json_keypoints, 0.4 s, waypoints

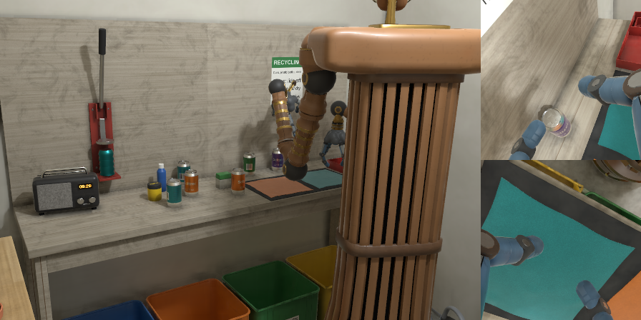R 577 -24 106, 0 0 -100, -8 100 0, 60, tips 0 -39 179, 146 0 157, 0 40 179, -146 0 157. L 726 190 344, 73 -41 -55, -24 -90 36, 60, tips 0 40 179, 146 0 157, 0 -39 179, -146 0 157. Base. Camera -1646 784 739, 96 -14 -26, -14 -99 1
{"right": {"points": [577.3, -23.6, 225.8, 580.4, -63.3, 105.9, 573.8, 16.1, 105.8], "thumb": [0.0, -39.5, 179.2], "index": [146.2, 0.0, 157.3], "middle": [0.0, 39.8, 178.7], "ring": [-146.2, 0.0, 157.3]}, "left": {"points": [638.9, 239.5, 410.3, 716.9, 154.6, 358.6, 735.6, 226.4, 330.0], "thumb": [0.0, 39.8, 179.1], "index": [146.0, 0.0, 157.3], "middle": [0.0, -39.4, 178.9], "ring": [-146.0, 0.0, 157.3]}, "base": [0.0, 0.0, 0.000]}

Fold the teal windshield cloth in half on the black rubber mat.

{"right": {"points": [577.2, -23.7, 225.8, 580.4, -63.2, 105.8, 573.8, 15.9, 105.8], "thumb": [0.0, -39.3, 179.2], "index": [146.8, 0.0, 157.4], "middle": [0.0, 39.4, 179.3], "ring": [-146.8, 0.0, 157.4]}, "left": {"points": [639.9, 235.2, 418.7, 710.2, 144.3, 365.9, 732.6, 214.3, 335.3], "thumb": [0.0, 39.3, 179.2], "index": [146.5, 0.0, 157.8], "middle": [0.0, -39.7, 179.1], "ring": [-146.5, 0.0, 157.8]}, "base": [0.0, -0.1, 0.000]}
